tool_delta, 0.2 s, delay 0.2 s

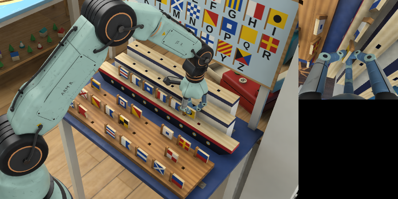R 167 870 866, 3 100 4, 67 -5 74, 3, tips 0 -13 146, 6 6 143, -6 6 143. Base. Camera 1733, 2 69 72, 100 -2 0

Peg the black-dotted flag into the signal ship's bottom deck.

R500500508500500499501t500519489i485489488m516488488
